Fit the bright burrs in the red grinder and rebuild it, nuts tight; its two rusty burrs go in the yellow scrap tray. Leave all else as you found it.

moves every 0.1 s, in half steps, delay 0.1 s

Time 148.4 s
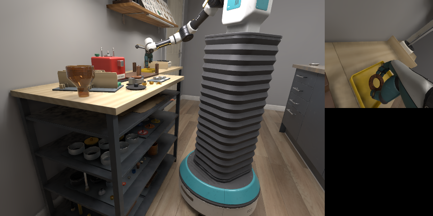C519 R468533647500600501485499599046t516516624i524576625m506576625r490543556l478542551e550465603

R501532496
R502526494
R501516496
R503506497
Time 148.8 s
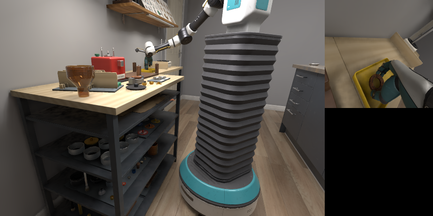C519 R468541647500600500485500599046t515516624i524576625m506577625r490543556l478542551e547470597

hold
hold
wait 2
Rt502531492i498484497m500484496
Rt500511499i499495500m500494499
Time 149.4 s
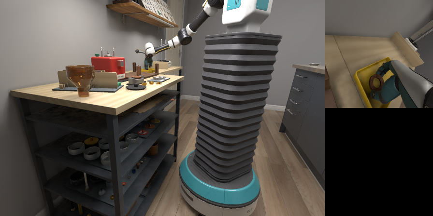C519 R468542647500600500485500599046t515516624i524576625m506577625r490543556l478542551e547471595

Rt500499500i500501500m500501500
Rt500497500i500503500m500503500
Rt500496500i500505500m500505500
Rt500491500i500511500m500510500r500499502l500499501
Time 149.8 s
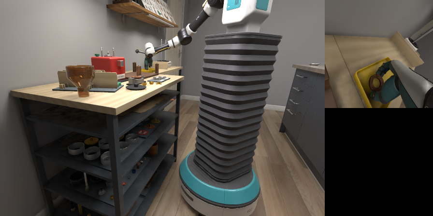C519 R468542647500600500485500599050t515513625i524578625m506579625r490543556l478542551e547471595

Rt500493500i500507500m500507500r500498506l501498505
Rt500497500i500503500m500503500r500499505l500499504
Rt500501500r500499503l500499503
Rt500502500r500500502l500500502
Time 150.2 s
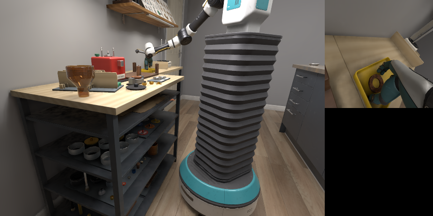C519 R468542647500600500485500599066t515506625i524586625m507587625r490541561l479540555e546471595

R503492497r500500502
R502472494r500500502
R502450490500498500500t500501500r500500502l500500502
R501432468500492500500r500500502
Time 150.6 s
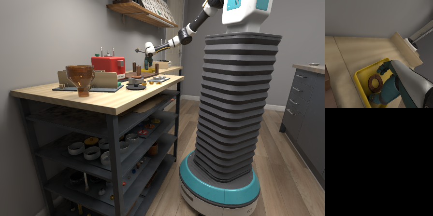C519 R468540647500600500485500599063t515508625i524585626m507586625r490541563l478540557e547470597

R501426445500484500500
R501432417500478500500r500499501l501500501
R500444396500472500500r500499501
R501462383498468499500
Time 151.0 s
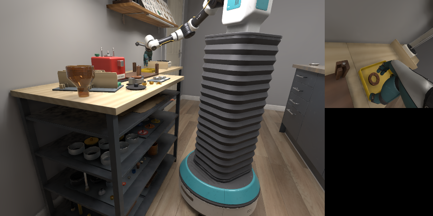C519 R467527635499600501474499597062t515508625i524585626m507586625r490541565l478540559e554458610

R500472379498468499500l500499501
R499478376498466499500
R496480377500466500500
R496480377500466500500
